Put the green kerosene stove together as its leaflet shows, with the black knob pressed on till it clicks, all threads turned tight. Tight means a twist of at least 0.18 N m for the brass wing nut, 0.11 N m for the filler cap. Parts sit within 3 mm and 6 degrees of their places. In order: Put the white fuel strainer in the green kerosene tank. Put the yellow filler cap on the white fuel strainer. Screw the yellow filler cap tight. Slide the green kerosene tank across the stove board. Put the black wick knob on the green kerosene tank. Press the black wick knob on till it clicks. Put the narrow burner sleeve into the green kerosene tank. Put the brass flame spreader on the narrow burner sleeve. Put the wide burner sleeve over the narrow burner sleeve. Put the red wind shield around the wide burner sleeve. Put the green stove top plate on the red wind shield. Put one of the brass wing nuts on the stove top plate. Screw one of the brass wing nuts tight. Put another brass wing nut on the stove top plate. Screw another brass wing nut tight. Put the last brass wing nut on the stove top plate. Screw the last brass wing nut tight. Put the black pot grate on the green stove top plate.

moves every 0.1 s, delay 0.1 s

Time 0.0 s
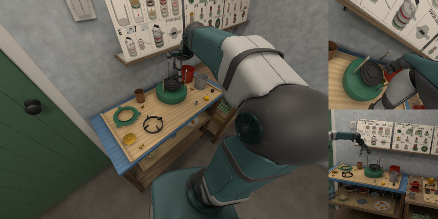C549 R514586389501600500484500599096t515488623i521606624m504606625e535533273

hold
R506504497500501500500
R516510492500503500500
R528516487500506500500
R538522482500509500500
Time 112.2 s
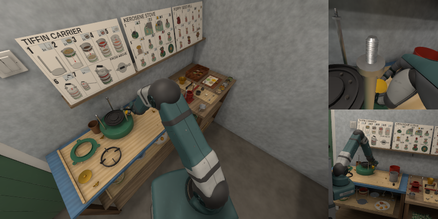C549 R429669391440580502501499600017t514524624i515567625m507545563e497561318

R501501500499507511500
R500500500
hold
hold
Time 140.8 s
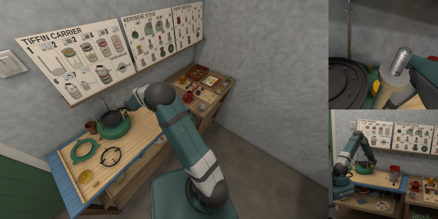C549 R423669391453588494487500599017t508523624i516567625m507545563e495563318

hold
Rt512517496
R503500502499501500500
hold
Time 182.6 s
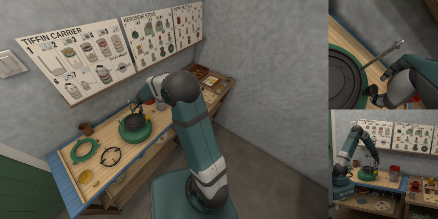C549 R453659391508599507434500575022t515521624i515572626m506544574e508551311

Rt500505500i500494500
hold
Ri500494500
Rt500504500i500494500
Ri500494500
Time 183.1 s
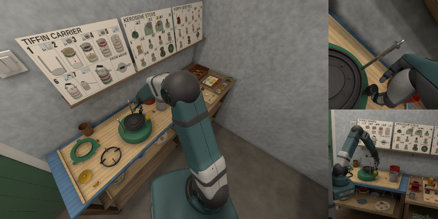C549 R453659391508599507434500575014t515526624i515566626m506544574e508551311

Rt500503500i500494500
Rt500504500i500494500
Rt500504500i501494500
Rt500504500i501493500
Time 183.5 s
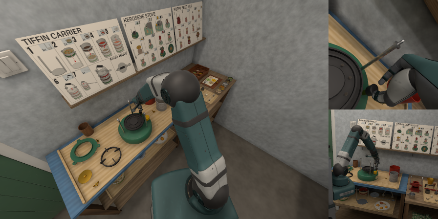C549 R453659391508599507434500575007t515530624i516559626m506544574e508551311

Rt500504500i501493499
Rt500504500i501494499
Rt500504500
Rt500504500
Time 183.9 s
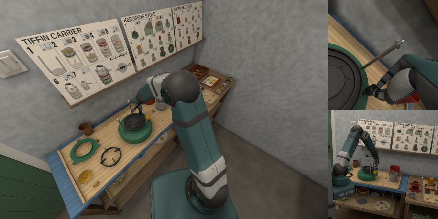C549 R453659391508599507434500575000t515535624i517551625m506544574e508551311

Rt500504500
Rt500505500
Rt500505500
Rt500505500
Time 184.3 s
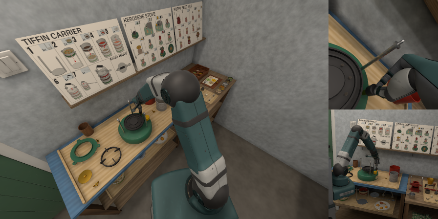C549 R453659391508599507434500575000t515538625i517551625m506544574e508551311

Rt500505499i500496499
Ri500495498m500500497
R500501500t500504498i501494498
R500504500m500500497
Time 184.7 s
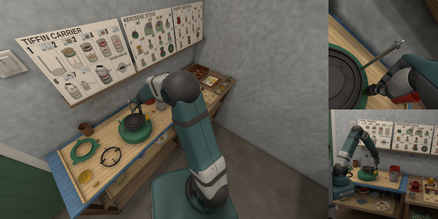C549 R453659391508599507434500575000t515540625i517551625m506544573e508551311

R500507500m500500497
R500509500m500500497
R500511500t501510497i501490497
R500511500t503523491i504477490
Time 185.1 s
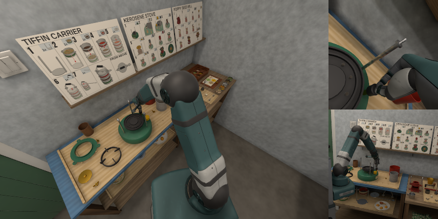C549 R452660392508599508434500575000t515540624i517551625m506544569e507551312

R501508500499501500500t502519493i503482492m500500499
R501502500i504482492m500500499
R501496501500500500500t502515495i502486495
R500495500t503521492i503480491m500500499
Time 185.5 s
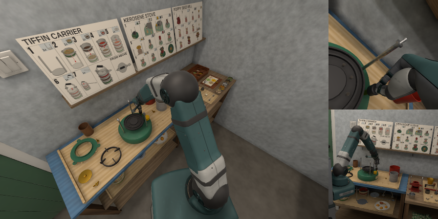C549 R453660391508599507434500575000t514541624i517549625m506544568e508551311

Rt504521491
R500499500t502504500i499500500m500500501
Rt502502500i499502501m500500503
Rt502503499i499501500m500500505
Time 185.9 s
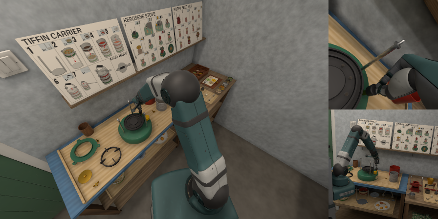C549 R453659391508599507434500575000t513540625i517550625m506544568e508550311

Rt503520493i503483493m500500502
Rm500500499
Rt502503499i500501500
Rt502500499i499504501m500500499
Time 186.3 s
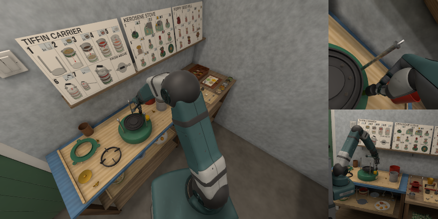C549 R453659391508599507434500575000t513541625i518548625m506544570e508550311

Rt502493500i499511502m500500502
Rt501484500i498519501m500500504
Rt501481500i499521500m500500504
Ri499514499
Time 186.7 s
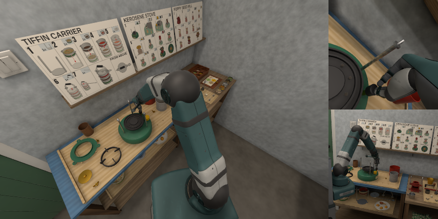C549 R453659391508599507434500575007t515531625i516563627m506544572e508550311

hold
hold
hold
hold
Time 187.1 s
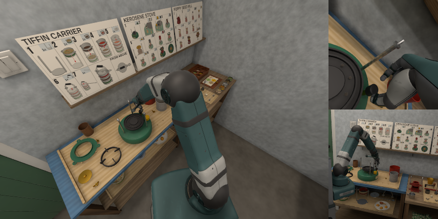C549 R453659391508599507434500575023t515520624i516573626m506544574e508550311

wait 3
R500506500
R501512500
R501515500
R501513500
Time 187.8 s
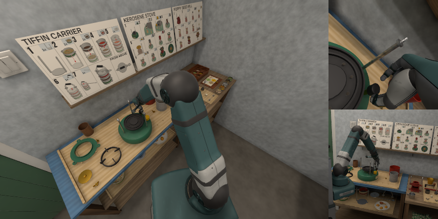C549 R453662391508599507434500575023t515520624i516573626m506544574e507552313

R500507500
R500502500
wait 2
Rt500506500i499494500
hold
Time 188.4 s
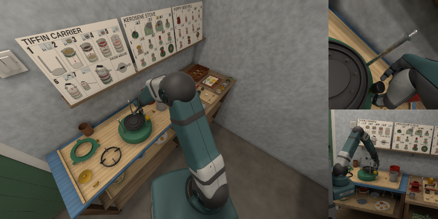C549 R453665391508599507434500575023t515520624i516573626m506544574e506553313

Ri500494500
Rt500505500i500493500
Rt500504500i500493500
Rt500499500i500493500
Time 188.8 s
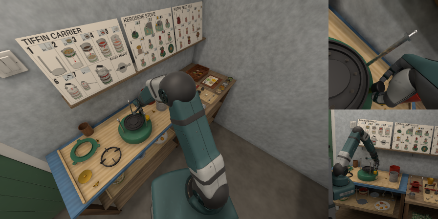C549 R453665391508599507434500575013t515526625i515565626m507544574e506553313

Ri501493500
Rt500506499i501494498
Rt501514497i502489496m500500498
Rt502521494i503483493m500500497
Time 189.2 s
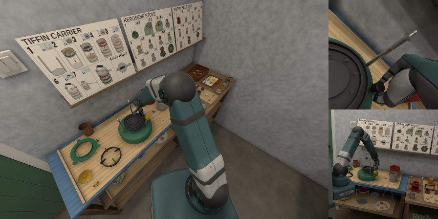C549 R453665391508599507434500575011t515526625i515561626m507544574e506553313

Rt502520494i503482493
Rt502520494i503481493m500500497
Rm500500497
Rm500500497
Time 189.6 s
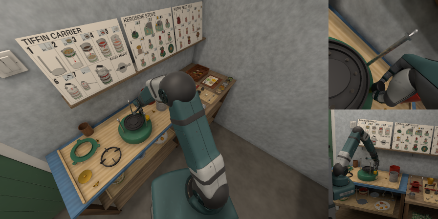C549 R453665391508599507434500575009t515528624i515561626m507544570e506553313

Rm500500497
hold
Rm500500497
hold
R499498500m500500497
hold
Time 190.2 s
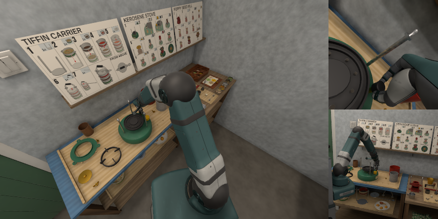C549 R453665391508599507434500575009t515528624i515561626m507544565e506553313

hold
Rm500501498
hold
R500497500
R500496500
R500496500
hold
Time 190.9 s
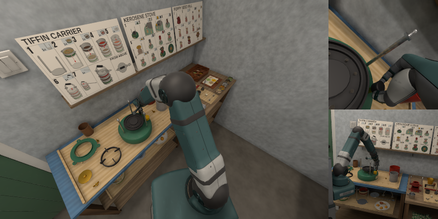C549 R453665391508599507434500575010t516528624i515561626m507545562e507553313

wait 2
Rt501510498i502490497
Rt499500500i500499500
Rt500498500i500502500
Rt500496500i500504500
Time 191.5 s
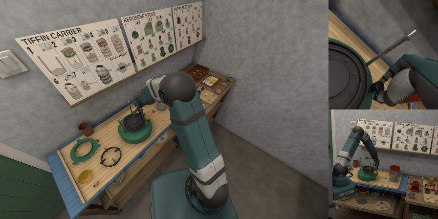C549 R453664391508599507434500575013t516526625i515562626m507545562e507553313

Rt500492499i500511499m500500502
Rt500492500i500512499m500497504
Rt500497500i500507500m499500507
Rt500501500m500500506
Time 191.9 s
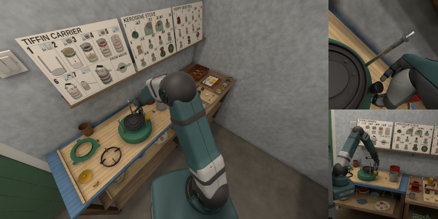C549 R453664391508599507434500575025t515519624i515574625m507543566e507552313

Ri500499500m500500506
Rm500499505
Ri500499500
Rm500500502
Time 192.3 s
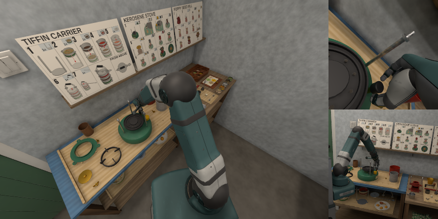C549 R453664391508599507434500575022t516521624i515573626m506543573e507552313

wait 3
R501500500
hold
hold
R500500500
hold
R500499500
R500490500
R500479500500499500500
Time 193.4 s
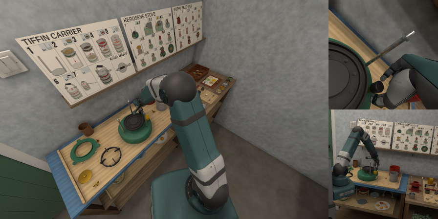C549 R453663391508599507434500575022t516521624i515573626m507543574e507552312

R500466499502497499500
R499456499504495498500
R499447499505493497500
R498443498506492497500
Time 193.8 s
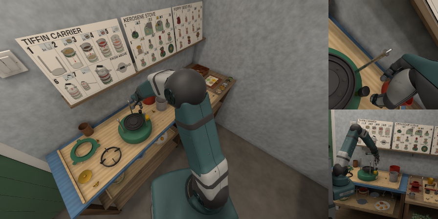C549 R453645391510599513429498571022t516521624i515573626m507543574e512546305

R490445495507489496500
R478453492509485495500
R463479487510481495500
R452504484511480496500
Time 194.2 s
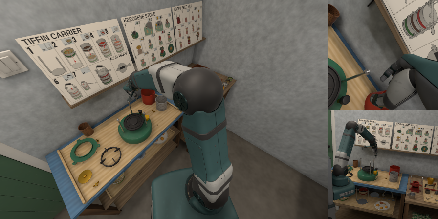C549 R444627388511595528416495554022t516521624i515573626m507543574e513542297

R448522482510481496500
R447527481509482497500
R447529481509482497500
R447530481509483498500
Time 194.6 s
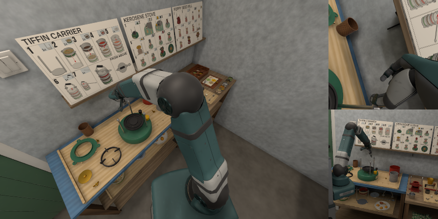C549 R423636382507590543404494528022t516521624i515573626m507543574e503547300

R447530481510483498500
R448530480510484498500
R448530480510484499500
R448530480510485499500
